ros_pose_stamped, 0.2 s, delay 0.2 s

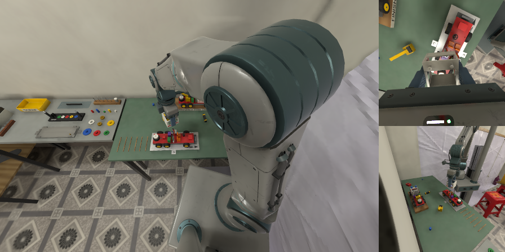R 316 369 178, 0 0 -100, -72 -70 0, 57. Base. Camera -10 187 675, 52 14 -84, 28 -96 1
pose: {position: {x: 0.3161, y: 0.3690, z: 0.1776}, orientation: {x: -0.921, y: 0.389, z: 0.001, w: 0.000}}
gripper: {position: 0.0571}
base: {forward: 0.0000, left: 0.0000, turn_left: 0.000}

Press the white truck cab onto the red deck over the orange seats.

pose: {position: {x: 0.3004, y: 0.3141, z: 0.1442}, orientation: {x: -0.825, y: 0.565, z: -0.001, w: 0.001}}
gripper: {position: 0.0471}
